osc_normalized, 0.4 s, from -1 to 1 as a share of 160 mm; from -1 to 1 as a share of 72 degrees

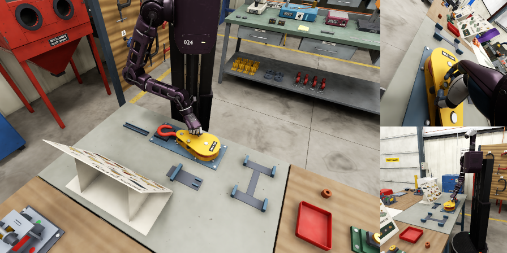R 246 3 63, 1 0 -100, 80 59 0, 16, tips 14 20 90, 14 60 91, 5 36 56, -8 35 49, -18 35 45. Base. Camera 918 -58 787, -70 4 -71, 4 100 2

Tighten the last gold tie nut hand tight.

[-0.004, 0.011, 0.001, 0.004, -0.001, 0.702, 0.61, 0.000, 0.000, 0.000, 0.003, -0.009, 0.001, 0.000, 0.008, 0.022, 0.001, -0.002, 0.029, -0.001, -0.002, 0.011, 0.000, 0.000, 0.000]
